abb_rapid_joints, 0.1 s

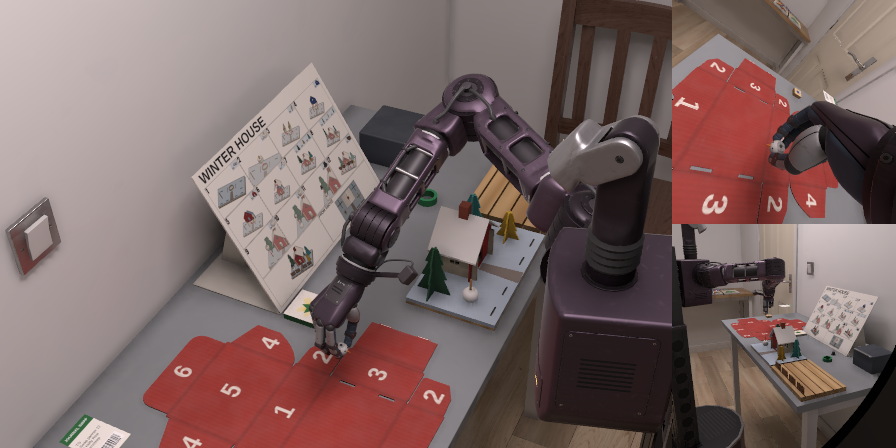R joints 106 59 -123 125 75 -32 19, 426 -112 114, 0 4 -100, 59 81 3, 13, tips 13 24 104, 21 50 106, 5 49 105, -8 34 51, -18 34 46. Torso joints 637. Base. Camera 175 941 1242, 18 -76 -63, -98 -19 -5
MoveAbsJ [106.2,58.6,-123.3,125.1,74.6,-31.6,18.9], vmax, fine, tool0;
g_MoveTo 13.1;
Set_thumb [13.0,23.8,104.3];
Set_index [20.6,49.7,105.7];
Set_middle [5.5,49.1,105.5];
Set_ring [-8.2,34.3,50.8];
Set_little [-18.0,34.2,46.2];
Set_torso [637.0];
Set_base [0.0,0.0,0.0];

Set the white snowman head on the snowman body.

MoveAbsJ [106.1,58.5,-123.3,125.0,74.6,-31.6,19.0], vmax, fine, tool0;
g_MoveTo 0.0;
Set_thumb [13.2,29.7,102.6];
Set_index [19.4,46.5,104.5];
Set_middle [5.4,46.5,104.5];
Set_ring [-8.2,34.4,51.0];
Set_little [-17.8,34.2,46.2];
Set_base [-36.5,-42.1,0.0];
